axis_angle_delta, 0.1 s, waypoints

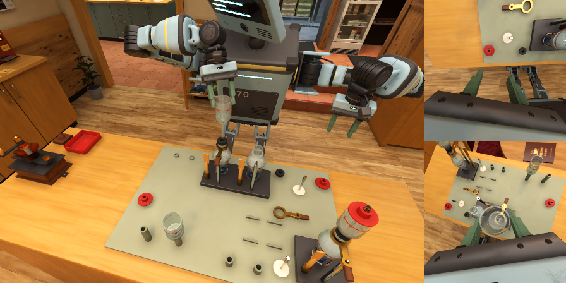R 430 -70 384, 43 26 -86, 50 -87 -1, 57. L 372 332 290, 0 0 -100, -27 -96 0, 52. Base. Camera 1006 38 750, -71 -18 -68, -24 97 -1

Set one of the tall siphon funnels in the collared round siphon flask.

right position: 0.2 0.1 -0.8; gripper: 5.1
left position: 0.0 0.0 0.0
base: 0.0 0.0 0.0
